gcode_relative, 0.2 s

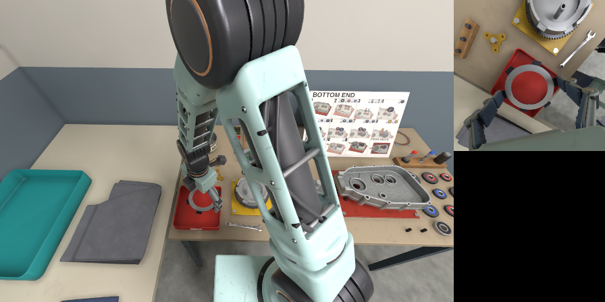R 319 227 94, 0 0 -100, -65 -76 0, 126. Base. Camera -3 137 753, 63 1 -77, 2 -100 0

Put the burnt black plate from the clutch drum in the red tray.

G91 G1 X-3.0 Y10.1 Z-10.1 A0.4 B0.2 C-2.2 S118.2
